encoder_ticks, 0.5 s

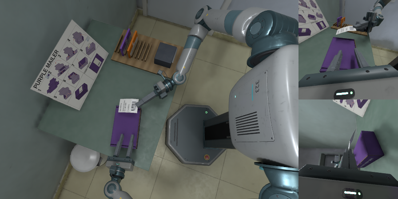R joints 17 47 -74 117 -70 -34 20, 501 -77 151, 80 60 -10, -13 1 -99, 0. L joints 39 41 -64 81 -52 56 102, 548 94 111, -10 -91 -39, -96 -1 26, 49. Torso joints 888. Base. Camera 423 118 1055, 2 -24 -97, -100 -7 -1
2240,2578,1205,3380,1248,1661,2273,0,2494,2512,1314,2966,1453,2691,3208,49,888,0,0,2048

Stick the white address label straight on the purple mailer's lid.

2268,2443,1168,3315,1319,1628,2159,0,2559,2451,1304,2838,1486,2791,3247,49,888,0,0,2048
